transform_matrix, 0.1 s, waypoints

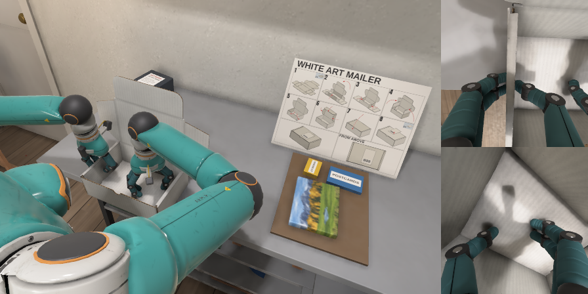R 425 -33 819, 2 5 -100, -62 79 2, 53, tips 0 -36 145, 12 34 146, -12 34 147. L 418 120 841, 14 0 -99, -4 -100 -1, 4, tips 0 6 141, 12 -15 146, -12 -15 146. Base. Camera -47 -401 1503, 71 24 -67, 37 -93 5
right matrix: -0.787 -0.617 0.023 0.425 -0.616 0.787 0.045 -0.033 -0.046 0.021 -0.999 0.819; gripper: 0.053; thumb: 0.000 -0.036 0.145; index: 0.012 0.034 0.146; middle: -0.012 0.034 0.147
left matrix: 0.990 -0.036 0.137 0.418 -0.037 -0.999 0.003 0.120 0.137 -0.008 -0.991 0.841; gripper: 0.004; thumb: 0.000 0.006 0.141; index: 0.012 -0.015 0.146; middle: -0.012 -0.015 0.146
base: 0.000 0.000 0.000

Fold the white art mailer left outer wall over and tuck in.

right matrix: -0.789 -0.614 0.012 0.423 -0.613 0.789 0.049 -0.034 -0.039 0.031 -0.999 0.812; gripper: 0.056; thumb: 0.000 -0.038 0.146; middle: -0.012 0.035 0.147
left matrix: 0.990 -0.036 0.135 0.419 -0.036 -0.999 0.002 0.121 0.135 -0.007 -0.991 0.839; gripper: 0.008; thumb: 0.000 0.008 0.140; index: 0.012 -0.017 0.146; middle: -0.012 -0.017 0.146
base: 0.000 0.000 0.001
